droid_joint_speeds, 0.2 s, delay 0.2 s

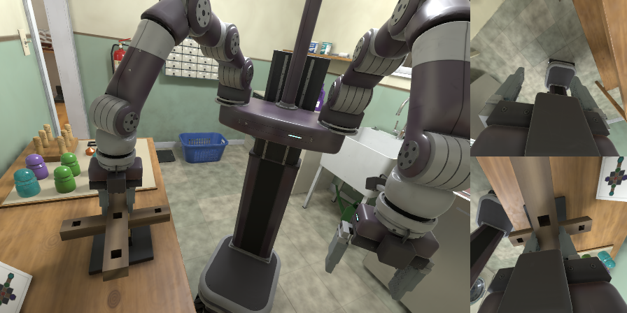R joints 6 57 3 82 -9 37 -43, 542 -257 983, 0 -9 -100, 70 -71 7, 40. L joints 8 42 13 85 0 40 -8, 515 251 1038, 0 0 -100, 0 -100 0, 94. Torso joints 846. Base. Camera 831 86 1351, -86 -25 -45, -35 92 15

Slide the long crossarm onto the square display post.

[0.17, 0.18, 0.00, -0.14, 0.57, -0.03, -0.63, 0.69, 0.00, 0.01, 0.00, -0.01, 0.00, 0.01, 0.01, 0.00, 0.000, 0.000, 0.000, 0.00]
